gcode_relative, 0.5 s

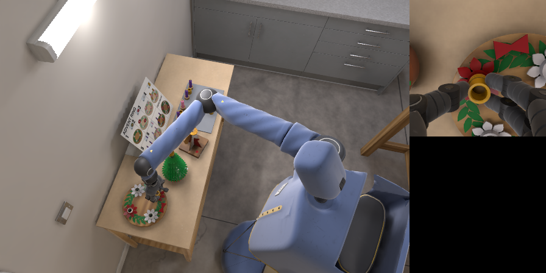R 704 145 75, 0 -1 -100, -7 100 -1, 18, tips 0 -21 176, 15 19 178, -15 19 178. Base. Camera 244 424 1576, 25 -42 -87, -85 -52 1

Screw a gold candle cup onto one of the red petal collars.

G91 G1 X-1.5 Y0.8 Z-0.5 A0.3 B-0.1 C-48.4 S2.8
